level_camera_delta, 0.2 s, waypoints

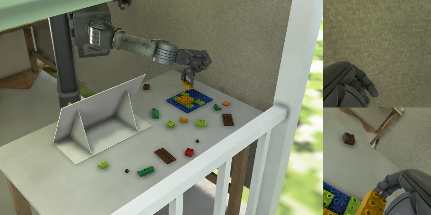R 136 989 1756, 0 100 0, -51 0 86, 58, tips 13 5 105, 20 75 105, 5 75 105, -8 35 47, -18 35 43. L -225 804 2403, 27 94 22, -74 34 -58, 9, tips 14 -24 91, 14 -55 92, 5 -37 62, -8 -34 56, -18 -33 50. Base. Camera 1077, 0 55 84, 100 0 0

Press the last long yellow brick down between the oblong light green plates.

R521528479500481499485t502534493i499481499m500482497r500500500l500500500 L500500500500500500499t500500500i500501500m500500499r500500499l500500500
